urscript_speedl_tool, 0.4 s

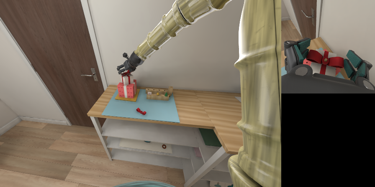R -125 292 746, -47 58 67, 82 0 57, 104. Camera 544, 0 58 81, 100 0 0

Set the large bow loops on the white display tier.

speedl(in_tool([-0.026, 0.000, 0.019, 0.00, 0.00, 0.00]), a=5)
rq_move(31)
